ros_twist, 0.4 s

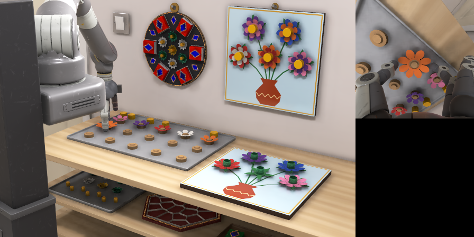R 568 443 836, 2 2 -100, 68 73 3, 82, tips 0 -55 176, 30 119 162, 0 51 178, -30 124 158. Base. Camera -680 -1134 1527, 69 65 -32, 69 -72 1

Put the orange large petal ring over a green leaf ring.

twist: {linear: {x: 0.000, y: -0.001, z: -0.007}, angular: {x: 0.00, y: 0.00, z: 0.00}}
gripper: {position: 0.083}
thumb: {thumb_x: 0.000, thumb_y: 0.000, thumb_z: 0.000}
index: {index_x: 0.000, index_y: 0.004, index_z: -0.002}
middle: {middle_x: 0.000, middle_y: 0.000, middle_z: 0.000}
ring: {ring_x: 0.000, ring_y: 0.000, ring_z: 0.000}
cmd_vel: {linear: {x: 0.000, y: 0.000}, angular: {z: 0.000}}
